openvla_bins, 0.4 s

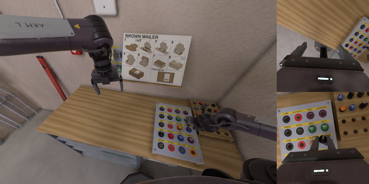R 358 206 631, 14 29 95, 96 18 -19, 26. L -148 -6 487, 0 72 69, 98 -12 13, 110. Base. Camera 733, 0 -72 -69

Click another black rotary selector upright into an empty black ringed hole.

54 122 140 128 93 96 1 128 128 128 128 128 128 255 128 128 128
